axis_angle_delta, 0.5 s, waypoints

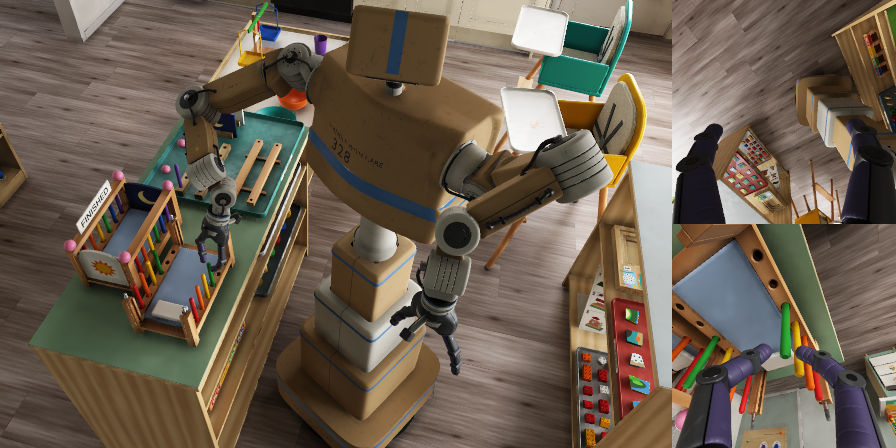R 387 -270 160, 34 0 -94, -1 100 -1, 24, tips 0 -21 146, 0 20 147. L 324 374 455, 0 0 -100, 0 -100 0, 126, tips 0 75 146, 0 -74 147. Base. Camera 861 604 1439, -49 -43 -76, -69 72 4

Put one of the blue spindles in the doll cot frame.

right position: -2.7 -4.2 4.4; rotation: -0.07 1.00 0.01 1.4; gripper: 2.7; thumb: 0.0 -0.1 0.0; index: 0.0 0.2 0.0
left position: 0.0 0.1 0.0
base: 0.0 0.0 0.0
